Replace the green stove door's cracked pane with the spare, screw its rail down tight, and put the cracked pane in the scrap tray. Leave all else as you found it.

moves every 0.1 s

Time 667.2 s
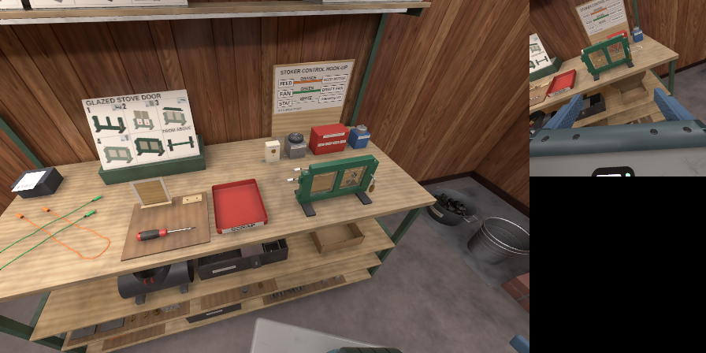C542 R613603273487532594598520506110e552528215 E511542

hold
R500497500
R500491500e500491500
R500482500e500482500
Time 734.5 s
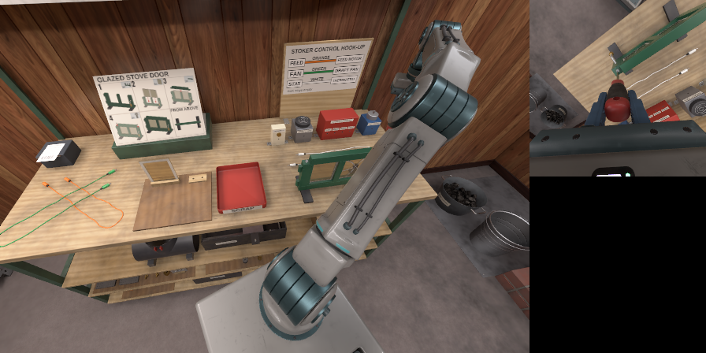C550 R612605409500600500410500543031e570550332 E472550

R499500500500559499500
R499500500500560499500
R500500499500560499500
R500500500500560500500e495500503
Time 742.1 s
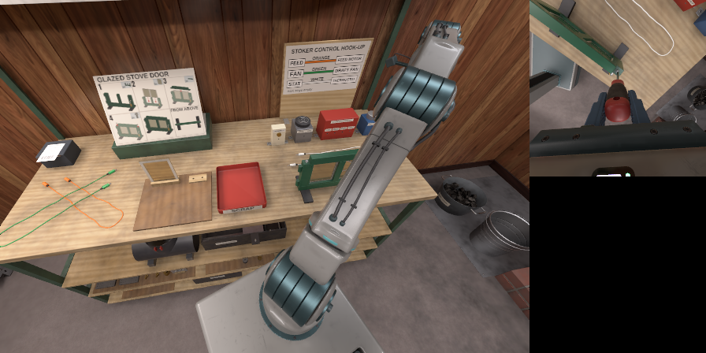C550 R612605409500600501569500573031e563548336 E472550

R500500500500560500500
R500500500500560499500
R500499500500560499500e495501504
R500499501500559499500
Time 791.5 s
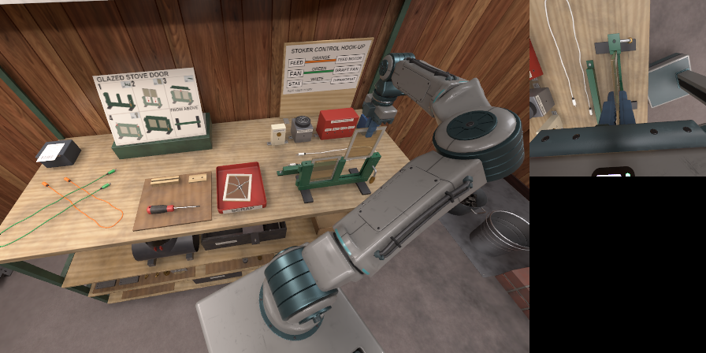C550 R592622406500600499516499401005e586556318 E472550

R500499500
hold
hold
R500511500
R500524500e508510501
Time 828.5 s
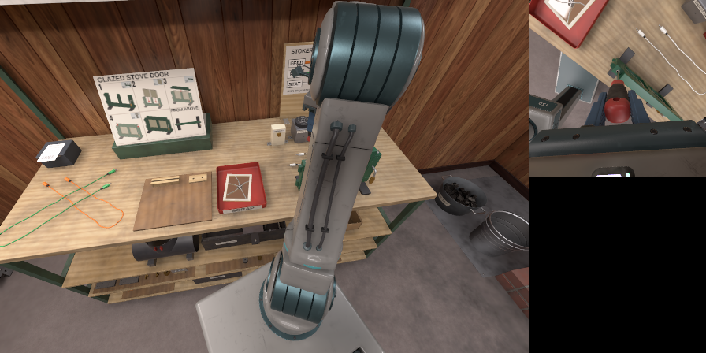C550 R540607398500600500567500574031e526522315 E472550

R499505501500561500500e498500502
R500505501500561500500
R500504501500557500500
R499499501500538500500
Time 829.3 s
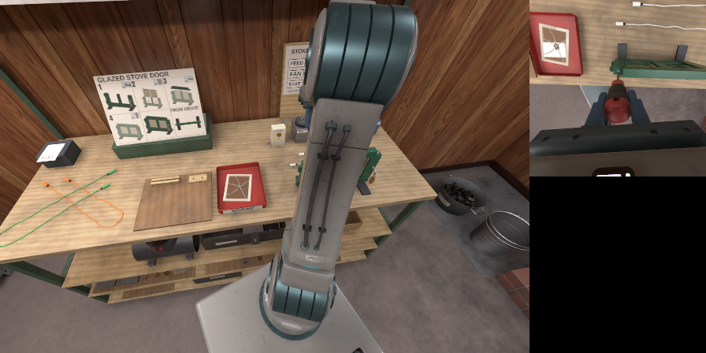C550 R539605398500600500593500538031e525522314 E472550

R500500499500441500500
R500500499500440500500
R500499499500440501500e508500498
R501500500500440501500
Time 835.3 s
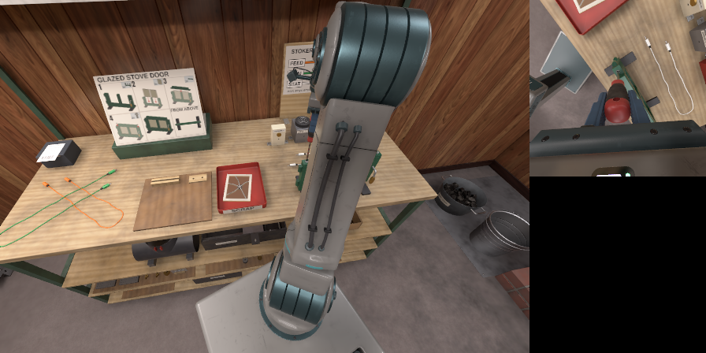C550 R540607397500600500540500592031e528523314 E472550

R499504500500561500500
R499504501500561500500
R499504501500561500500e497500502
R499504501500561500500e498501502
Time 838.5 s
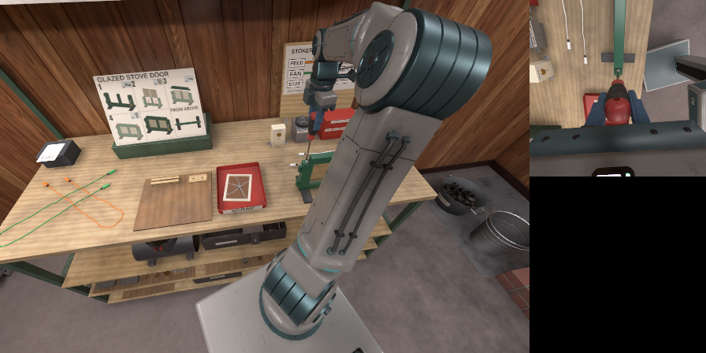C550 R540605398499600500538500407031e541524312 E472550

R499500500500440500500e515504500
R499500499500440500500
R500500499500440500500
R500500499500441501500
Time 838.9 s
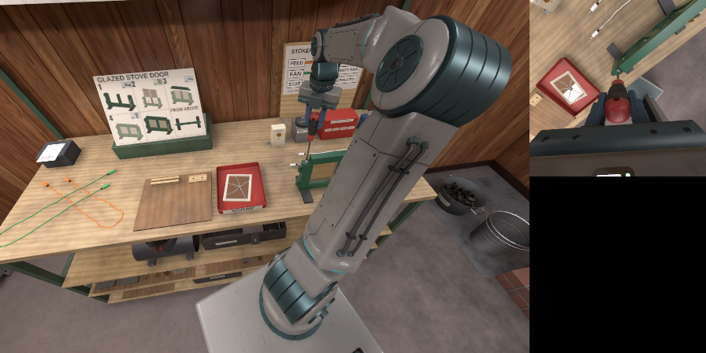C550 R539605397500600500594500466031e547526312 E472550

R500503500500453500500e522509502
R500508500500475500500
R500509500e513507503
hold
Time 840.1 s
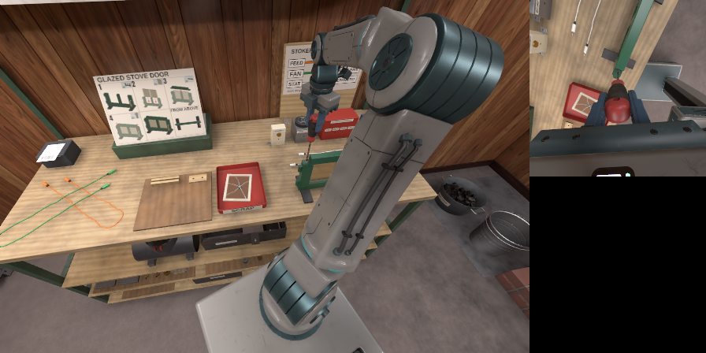C550 R540607398500600500550500414031e545526313 E472550

R500504500500561501500
R499504501500561500500e490497502
R499504500500561500500e492498502
R500504500500561501500
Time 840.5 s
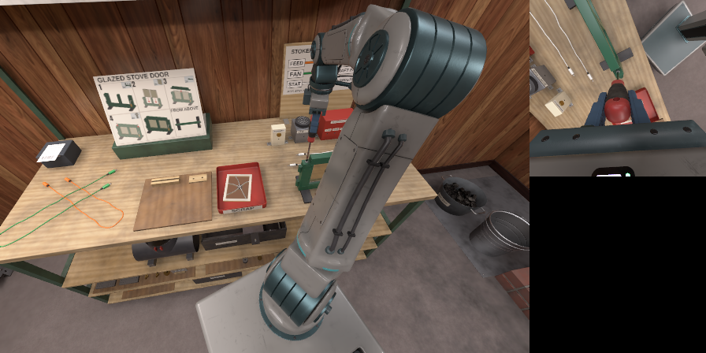C550 R540607398500600500469500405031e540524313 E472550

R500504500501561501500
R499504500500561500500
R499504501500561500500
R499504501500561500500
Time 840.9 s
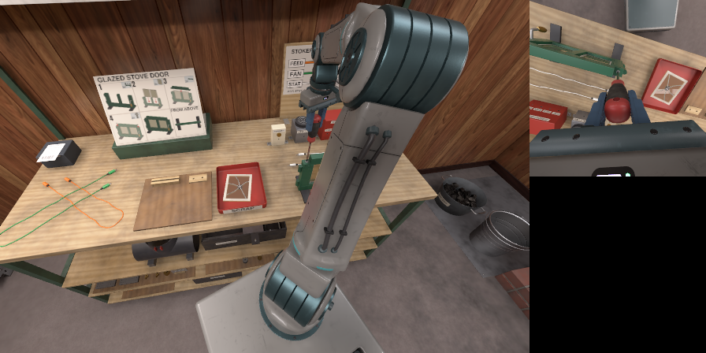C550 R540607397500600500409500459031e536523313 E472550

R500504500501561500500
R499504500501561500500
R500504500501561500500e495499500
R499504501500561500500e496500501
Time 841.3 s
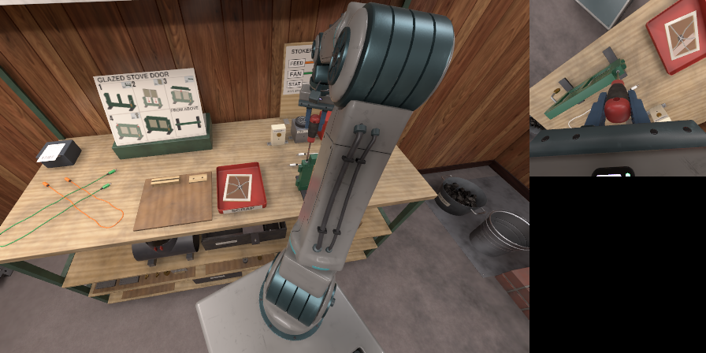C550 R540607397500600500408500540031e533523314 E472550

R500504501501561500500e495500501
R499504500501561500500e494499501
R499504500501562500500
R500504501500562500500
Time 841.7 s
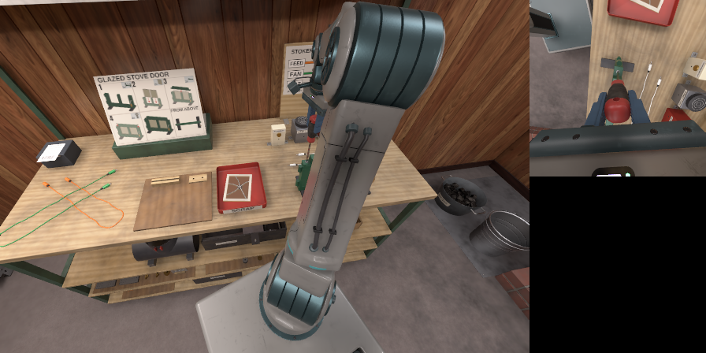C550 R540607397500600500469500595031e530523314 E472550

R500504501500561500500
R499504501500561500500
R499504501500561500500
R500504501500561500500
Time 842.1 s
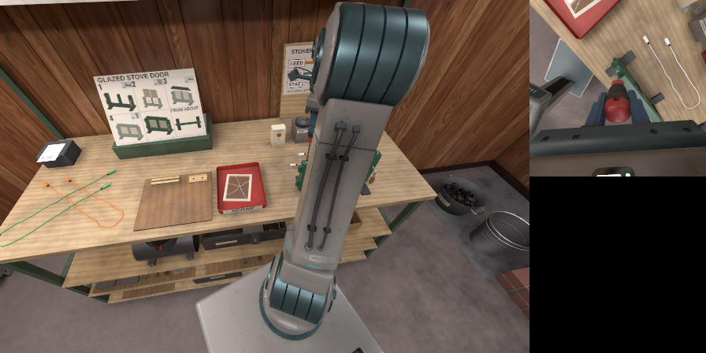C550 R540607398500600500550500587031e527522314 E472550

R500504501500561500500
R499504501500561500500
R499504501500561500500e497501502
R499503501500557500500e498501501
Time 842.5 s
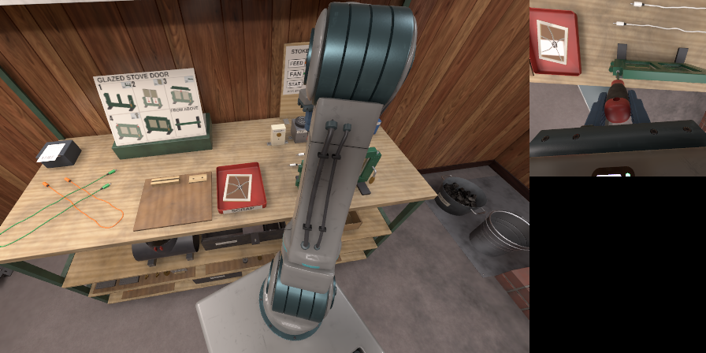C550 R540607398500600500598500522031e525522315 E472550

R500498500500538500500
R500493500500513501500
R499492500500481501500
R500495499500456501500
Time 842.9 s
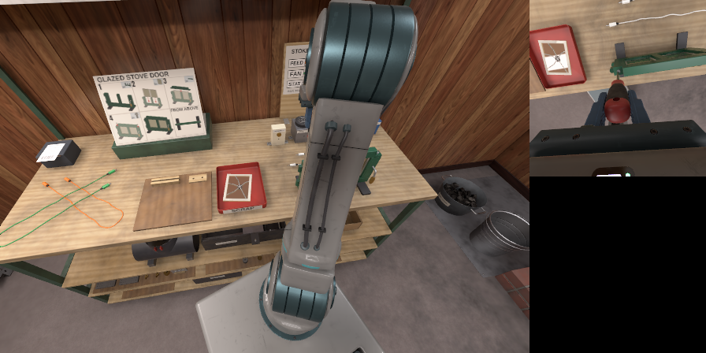C550 R539605398499600500598501519031e525522314 E472550

R500499499500443500500
R500500500500441500500
R500500499500440500500
R501500499500440501500
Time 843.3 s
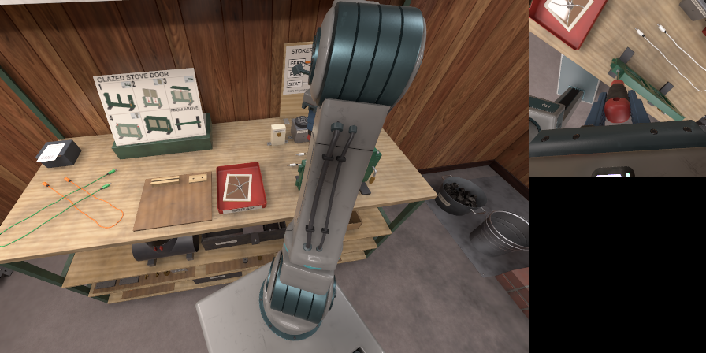C550 R540605397500600500552500585031e526522314 E472550

R501500499500440501500
R500499500500441501500e508500499
R500500500500441500500
R501500500500440500500
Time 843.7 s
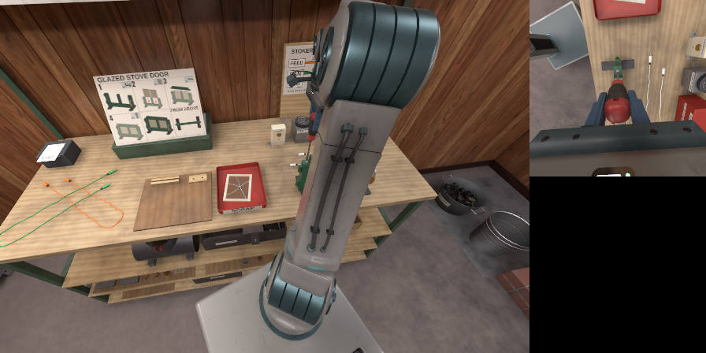C550 R540605397500600500472499596031e529522313 E472550

R500500500499440500500
R500499500499440500500
R500500500500441500500
R501500500500441501500e509501498
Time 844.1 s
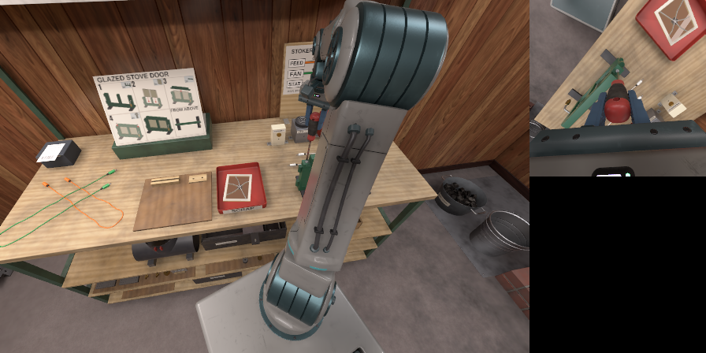C550 R540605397500600500410500544031e531522313 E472550

R501500500500440501500
R501500500500440500500
R500500500500440500500
R500499500500440500500
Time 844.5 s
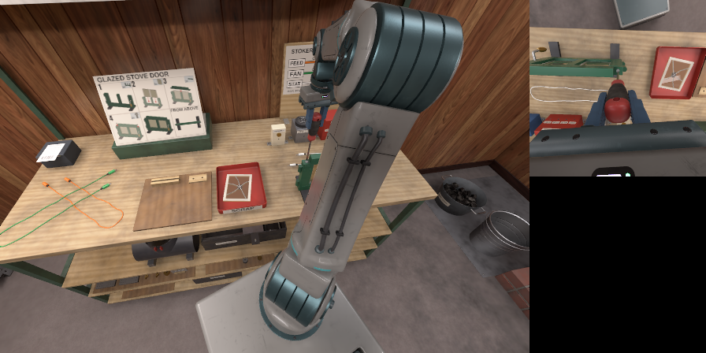C550 R540605397500600500407500462031e534523313 E472550

R500499501500440500500e511502500
R500500501500441500500
R500500500500441500500
R499500500499440500500
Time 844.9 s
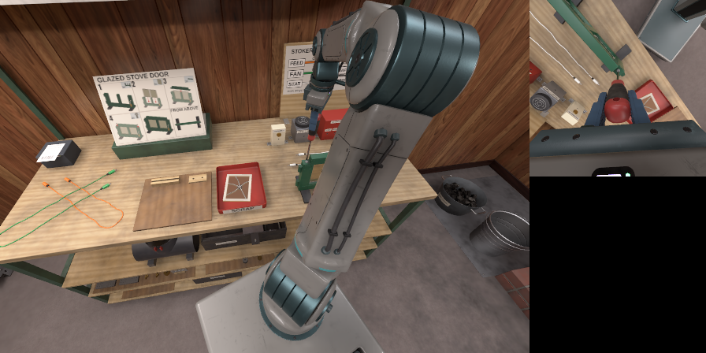C550 R540605397500600500466500406031e538524312 E472550

R499500500499440500500
R499500501500440501500
R500500500500441501500e514503499
R500499499500441501500
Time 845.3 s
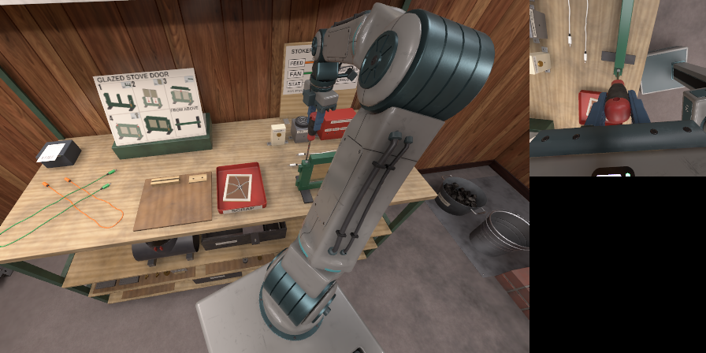C550 R540605398500600500547500412031e542525312 E472550

R500500500500440500500
R499500500500440500500
R499500500500440500500
R500501499500444501500e523509500
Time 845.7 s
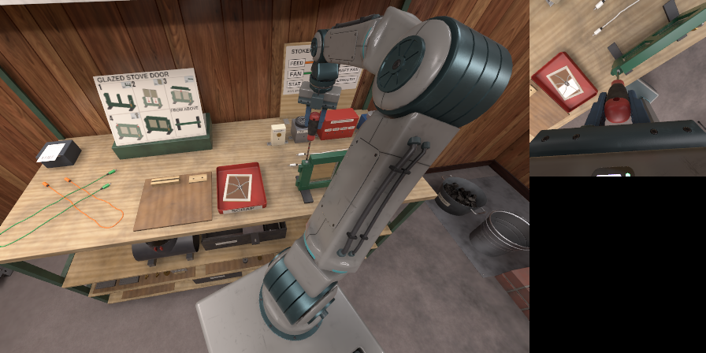C550 R540605398500600500597500476031e548526312 E472550

R500505500500464501500e524510502
R500509500500486500500e518509503
R499508500
R498504500500500500500
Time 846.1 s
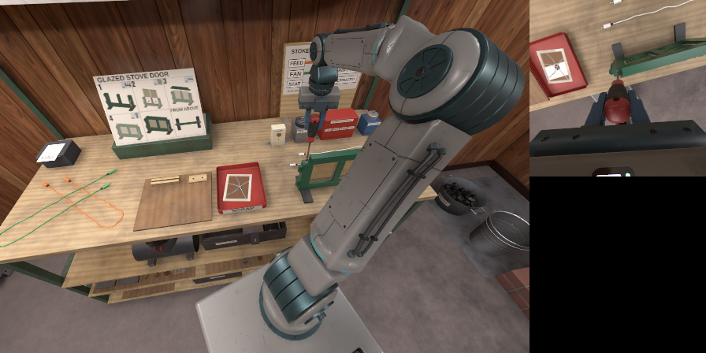C550 R540607398501600501600499498031e555529313 E472550

hold
R500503500
hold
R500503500500508501500
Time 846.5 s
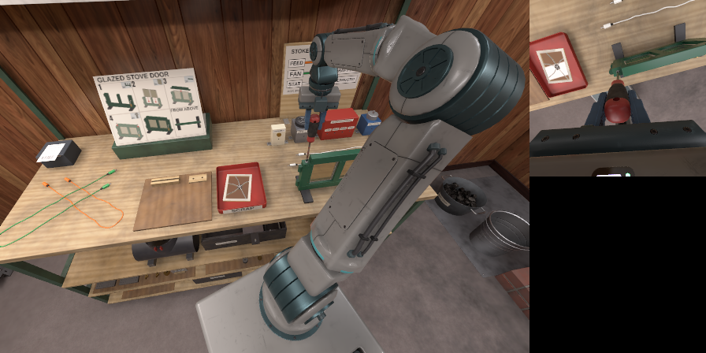C550 R539607398501600501600499497031e554529313 E472550

R500504500500523501500
R500504501500536501500
R500505501500540500500
R500505501500541501500
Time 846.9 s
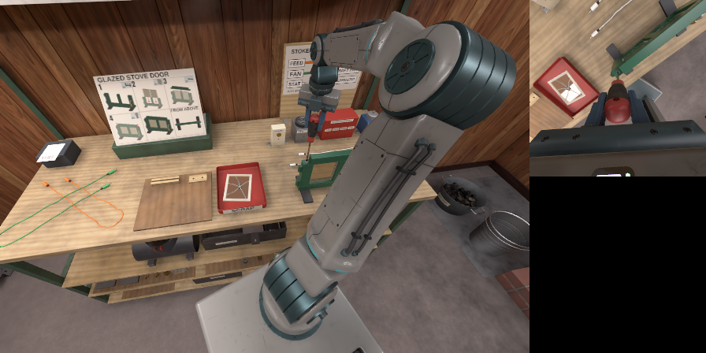C550 R540607398500600500588500453031e550527313 E472550

R500505500500540501500
R500505500500540501500
R499505500500540500500
R499505500500540500500
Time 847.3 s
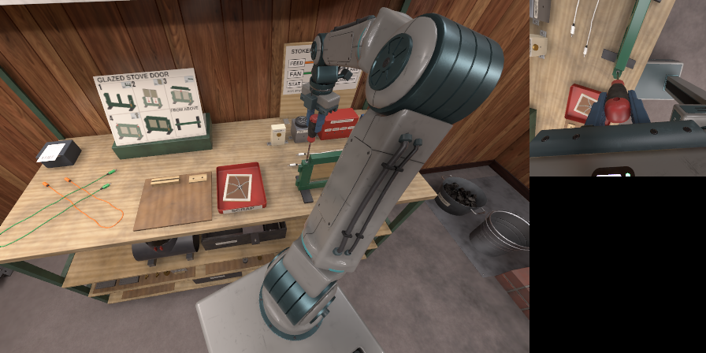C550 R540607398501600500550500414031e545526313 E472550

R499505500500540501500
R500505501500540501500
R500505501500540501500
R499505501500540501500
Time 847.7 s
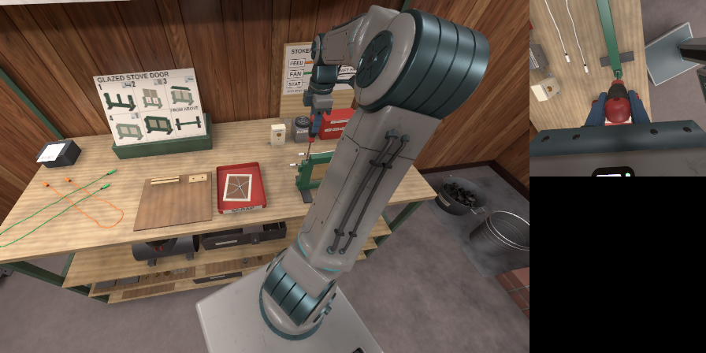C550 R540607398500600500499500400031e541525313 E472550

R499505500500540501500e496499501
R499505500500540501500e497499500
R500505500501540501500
R500505500501536501500
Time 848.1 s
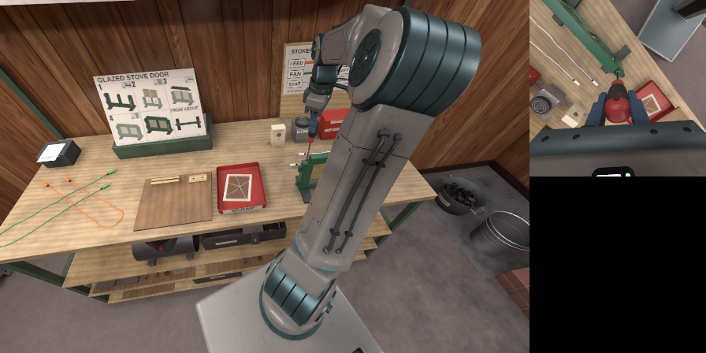C550 R540607397500600500449500414031e539524313 E472550

R500500501500500500500
hold
hold
hold
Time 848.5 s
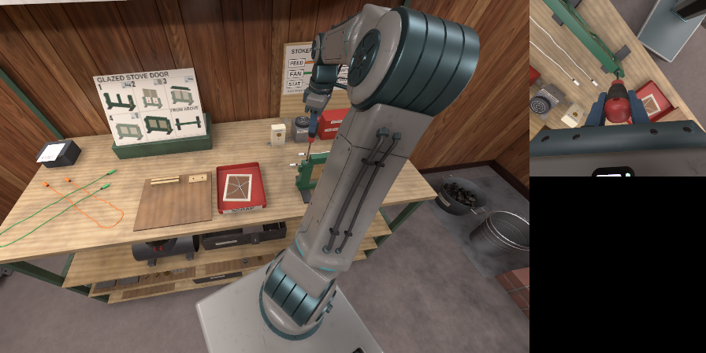C550 R540607397500600500455500411031e539524313 E472550

hold
R500499500
R500494500
R501486500500499500500
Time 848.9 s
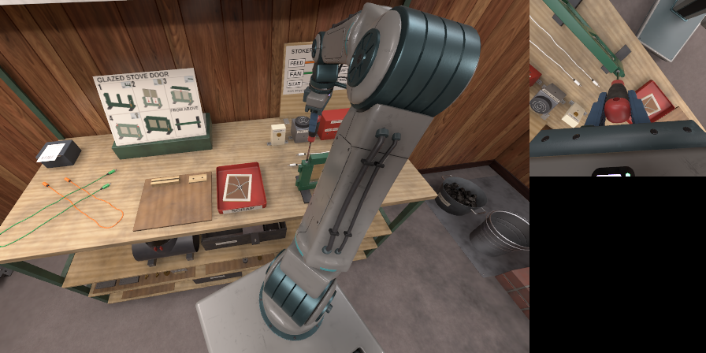C550 R540606397500600500454500411031e538524313 E472550

R505475501500492500500
R514469503500484500500
R535472506500475500500
R554481508500470501500
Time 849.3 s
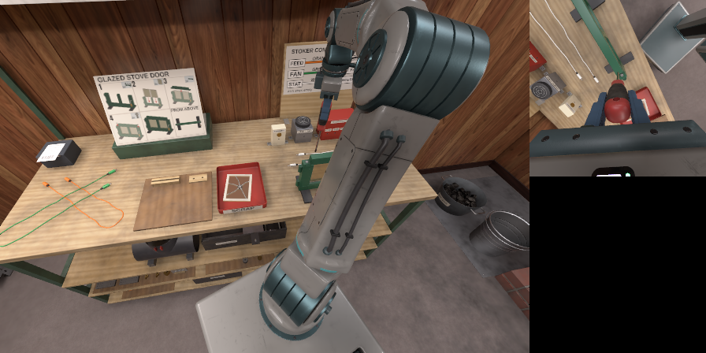C550 R550595399501600500479500402031e540524312 E472550

R566491510499467501500e536515511
R569496511500466500500e540519513
R569498510500466500500
R568499510500466500500
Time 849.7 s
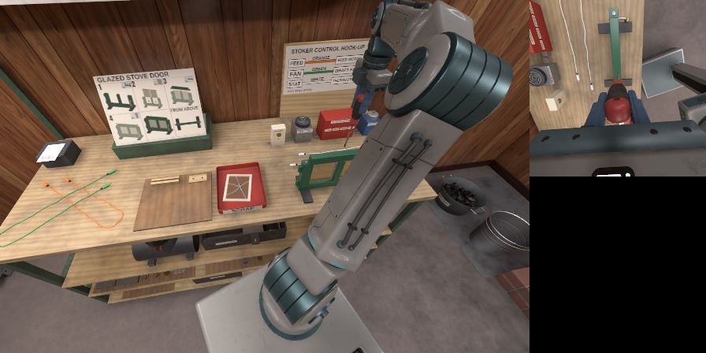C550 R577593403500600500526500403031e555531317 E472550

R568499510500466500500
R567500511500466500500
R564502510500466500500
R556507509500466500500
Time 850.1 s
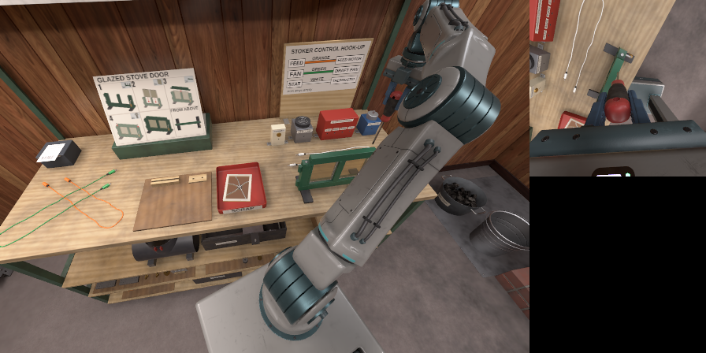C550 R604593407499600500567500426031e569544325 E472550

R537515506500466500500
R517521503500468500500e518519501
R503515500500479499500e514509494
R500506500501491499500
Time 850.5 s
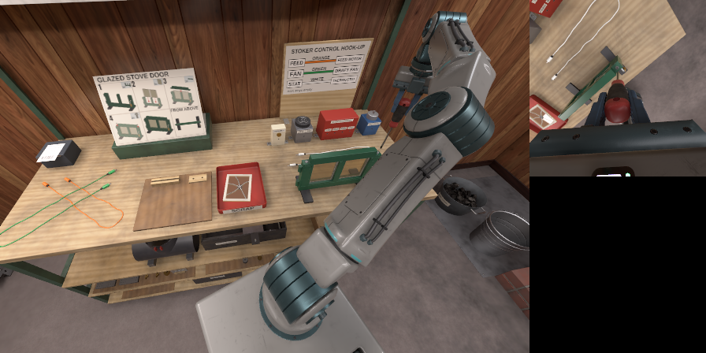C550 R611600408500600500589500455031e577553328 E472550

hold
hold
R499499500
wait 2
R499499500
hold
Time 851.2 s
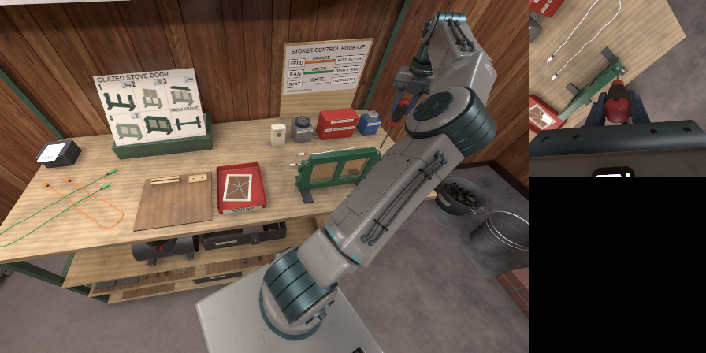C550 R611600408500600500589500455031e577553327 E472550

hold
hold
R501507502499499501500
R502515504
R502517503
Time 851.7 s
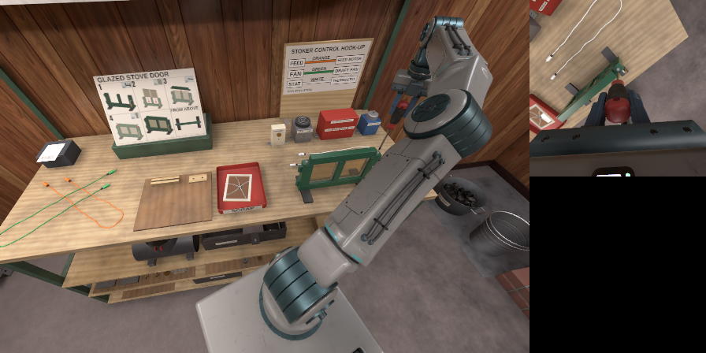C550 R611604409499600499590500456031e578555328 E472550

R500513501
R500509499
R500509500500504500500
R501508500500523500500
